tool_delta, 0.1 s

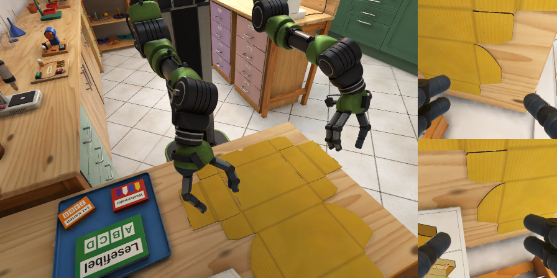R -2 461 291, 44 84 -34, 83 -23 50, 69, tips 0 -44 146, 12 42 147, -12 42 147. L 367 461 446, -7 83 -55, 94 24 24, 70, tips 0 44 145, 12 -43 147, -12 -43 147. Base. Camera 1407, -3 69 72, 100 5 0

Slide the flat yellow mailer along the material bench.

R513494523500500500500t500500500i500500500m500500500 L514507523500500500501t500500500i500500500m500500500 B500500500
